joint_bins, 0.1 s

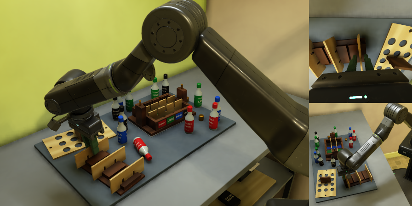R joints 18 63 53 -7 67 -68, 660 -286 61, -8 -10 -99, 80 -60 0, 22. Torso joints 507. Base. Camera 396 431 621, 8 -87 -48, -100 -8 -2

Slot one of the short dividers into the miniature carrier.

128 128 128 128 128 128 0 128 128 128 128
